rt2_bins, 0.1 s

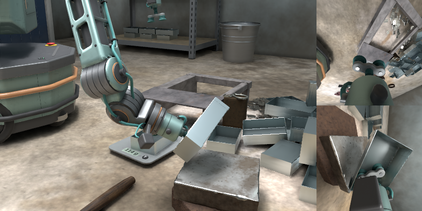R 566 -675 146, 86 -27 -43, 44 -6 90, 0. L 601 27 355, 7 -24 -97, 87 -45 17, 40. Camera 340 -1299 458, 19 93 -32, 98 -20 -1

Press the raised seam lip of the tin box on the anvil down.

0 129 127 128 115 123 133 255 128 128 128 128 128 128 0
